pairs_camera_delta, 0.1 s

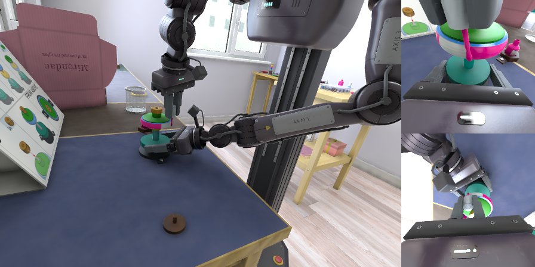R -80 -61 573, -13 80 58, -65 37 -66, 18. L -140 26 636, -96 10 26, 21 -37 91, 90. Base. Camera 1173, 12 -91 -40

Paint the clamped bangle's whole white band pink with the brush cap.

R: position x=-4 y=+1 z=-5 rotation rx=+0.2 ry=+0.3 rz=-0.7 grip=-6 | L: position x=+0 y=+0 z=+0 rotation rx=+0.2 ry=+0.0 rz=+0.0 grip=-6 | base forward=+0 left=+0 turn_left=+0.0
